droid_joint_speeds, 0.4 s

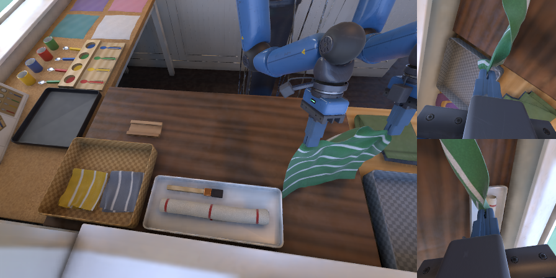R joints -19 17 119 -15 -110 -81, 554 -114 1072, 47 -10 -88, 88 3 47, 2. L joints -15 15 121 -1 -108 -76, 551 98 1070, 47 -10 -87, -88 -4 -47, 2. Torso joints 736. Base. Camera 772 -371 1540, -49 0 -87, 12 99 -6

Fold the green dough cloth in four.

[-0.20, -0.10, 0.50, -0.29, -0.07, -0.05, 1.00, 0.02, -0.15, 0.57, 0.01, -0.05, -0.04, 1.00, 0.000, 0.000, 0.000, 0.000]
